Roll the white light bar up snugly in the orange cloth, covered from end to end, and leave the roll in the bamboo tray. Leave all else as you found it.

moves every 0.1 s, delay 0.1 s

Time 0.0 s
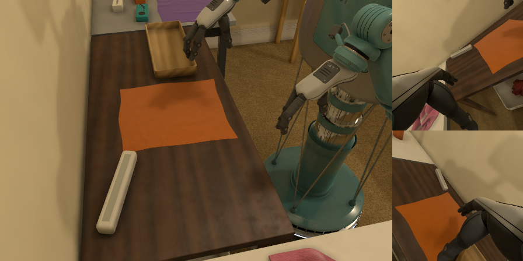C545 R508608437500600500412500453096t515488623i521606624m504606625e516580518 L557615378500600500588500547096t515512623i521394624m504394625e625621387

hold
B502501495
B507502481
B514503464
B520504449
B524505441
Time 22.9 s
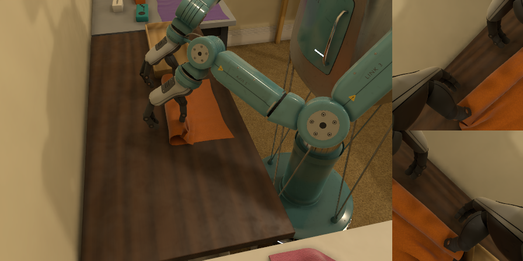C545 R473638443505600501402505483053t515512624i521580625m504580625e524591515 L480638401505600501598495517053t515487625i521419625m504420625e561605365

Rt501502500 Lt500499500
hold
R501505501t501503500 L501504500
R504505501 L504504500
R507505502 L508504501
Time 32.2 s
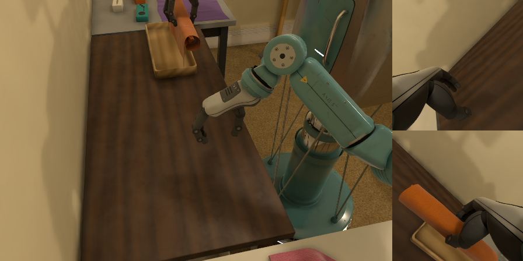C545 R487611487500600500402499479035t515519625i521569626m504569626e544573560 L511620371500600500599500516052t515487625i521419625m504420625e588603335

R494516544
R494517537
R496517527
R497516518
R499510509
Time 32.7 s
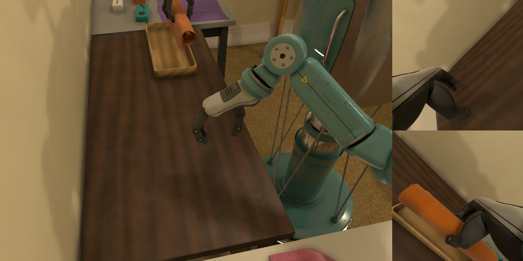C545 R484619507500600500402500478035t515519625i521569626m504569626e555565569 L511620371500600500599500516052t515487625i521419625m504420625e588603335

R500504503
R500500500
hold
hold
hold
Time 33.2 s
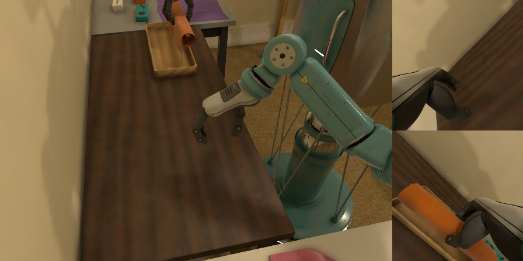C545 R484621508500600501402500479035t515519625i521569626m504569626e555565569 L511620371500600500599500516052t515487625i521419625m504420625e588603335

hold
hold
hold
hold
hold
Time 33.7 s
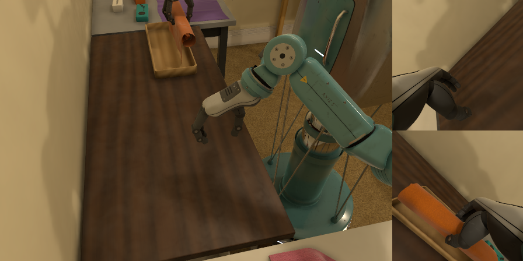C545 R484621508500600501402500479035t515519625i521569626m504569626e555565569 L511620371500600500599500516052t515487625i521419625m504420625e588603335

hold
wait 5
R500509500
R499519500
R498523500
R496522499e496508496
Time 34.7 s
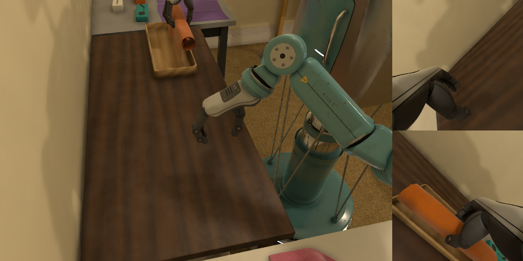C545 R484625508500600501402500479035t515519625i521569626m504569626e555567568 L511620371500600500599500516052t515487625i521419625m504420625e588603335

R494522498e495511494
R491521498
R489519497
R487517497
R484515497
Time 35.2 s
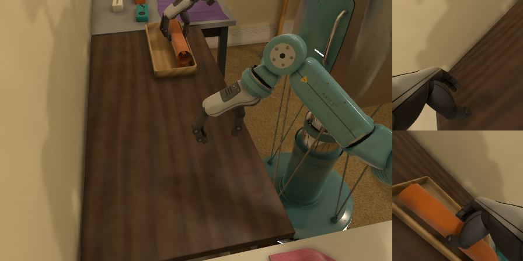C545 R479638507500600501402500479035t515519625i521569626m504569626e552575564 L511620371500600500599500516052t515487625i521419625m504420625e588603335

R483512497
R486508497
R489505497m500489496
R494502498t502522495i499488497m500494498
Rt500506498i500503499m500505499
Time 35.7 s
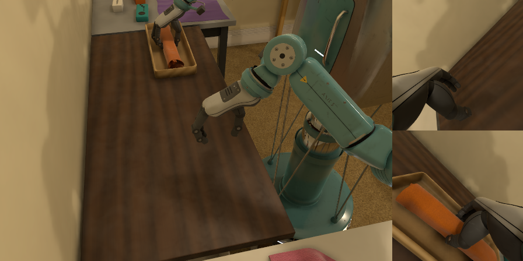C545 R472643506500600500402500479035t515519625i521569626m504569626e548580559 L511620371500600500599500516052t515487625i521419625m504420625e588603335

Rt500494500i500512500m500512500
Rt500492500i500513500m500513500
Rt500489500i500511500m500509500
Rt500495500i500504500m500503500
Rt500499500
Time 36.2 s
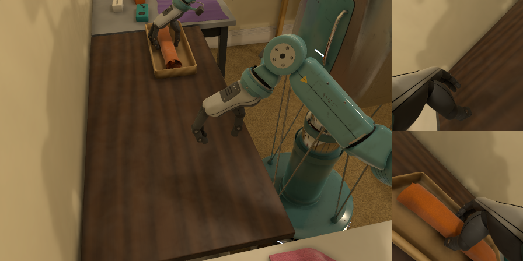C545 R471643506500600501402500479057t515511624i521583625m504583626e548580559 L511620371500600500599500516052t515487625i521419625m504420625e588603335

hold
hold
R500490500
R501479501
R504470501
R509466502
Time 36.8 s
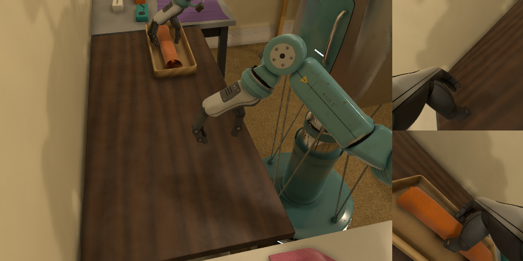C545 R472637506499600501402500479056t515511625i521583625m504582626e548576561 L511620371500600500599500516052t515487625i521419625m504420625e588603335

R515462504
R521461505
R524465505
R525472505
R523480505499500499500
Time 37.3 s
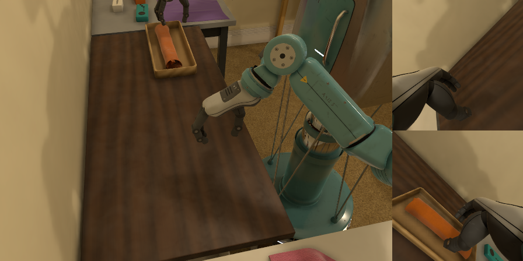C545 R480619508499600501402499479056t515511625i521583625m504582626e553566568 L511620371500600500599500516052t515487625i521419625m504420625e588603335

R520487505
R512493503
hold
hold
hold
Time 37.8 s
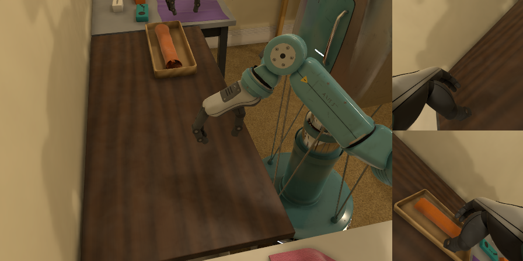C545 R489613509500600500402500479056t515511625i521583625m504582626e558557572 L511620371500600500599500516052t515487625i521419625m504420625e588603335

hold
hold
hold
hold
hold
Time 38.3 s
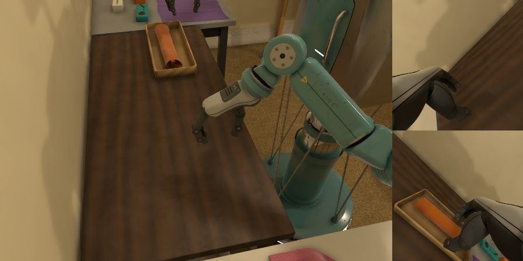C545 R489613509500600500402500479056t515511625i521583625m504582626e558557572 L511620371500600500599500516052t515487625i521419625m504420625e588603335

hold
hold
hold
hold
hold
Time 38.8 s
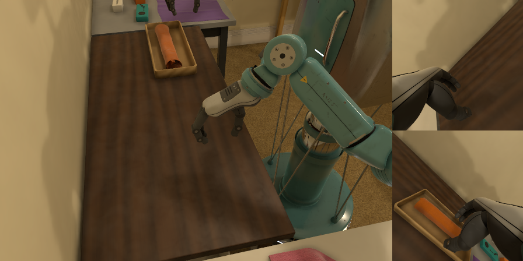C545 R489613509500600500402500479056t515511625i521583625m504582626e558557572 L511620371500600500599500516052t515487625i521419625m504420625e588603335

done
